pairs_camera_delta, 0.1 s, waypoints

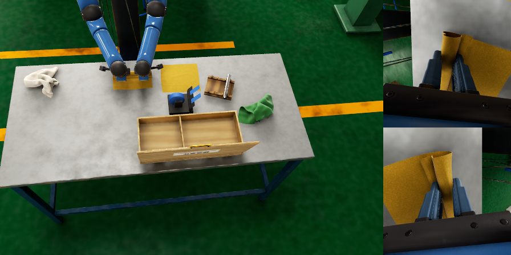R -371 -291 1751, -12 -7 99, -5 -100 -7, 21. L -259 -297 1766, -12 -7 99, 5 100 8, 21. Base. Camera 2312, 8 -48 -88

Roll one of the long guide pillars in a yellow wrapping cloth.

R: position x=+0 y=+0 z=+0 rotation rx=+7.3 ry=-0.4 rz=+0.9 grip=-21 | L: position x=+0 y=+0 z=+1 rotation rx=+7.4 ry=-0.6 rz=+0.9 grip=-21 | base forward=+0 left=+0 turn_left=+0.0
